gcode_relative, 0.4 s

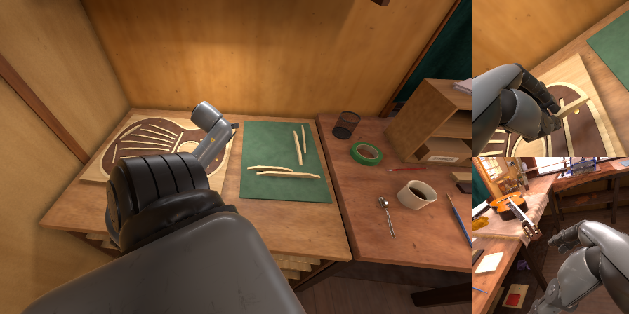R 417 -426 1245, 47 60 -65, 77 -64 -3, 96, tips 17 -13 122, 29 106 123, 6 107 125, -18 107 121. L 278 620 953, 0 7 -100, -40 -91 -7, 2, tips 17 -38 123, 24 -57 124, 6 -57 124, -13 -42 57. Base. Head 62 48. Camera 86 69 1477, 31 59 -75, 89 -46 0

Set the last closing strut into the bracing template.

T2 G91 G1 X-80.6 Y38.5 Z1.1 A0.1 B0.1 C24.9 S0.0
